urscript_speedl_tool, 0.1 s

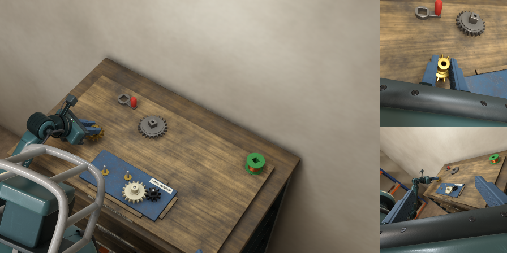R 144 1245 621, -24 17 96, 90 40 16, 110. L -206 1516 1178, 61 63 49, 62 0 -78, 21. Base. Camera 1589, 5 78 62, 100 -6 0

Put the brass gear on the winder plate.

speedl(in_tool([0.000, 0.000, 0.000, 0.00, 0.00, 0.00]), a=5) # right
rq_move(0) # right
speedl(in_tool([0.082, 0.148, -0.065, -0.25, -0.02, 0.20]), a=5) # left
rq_move(255) # left
set_base([0.000, 0.000, 0.00])
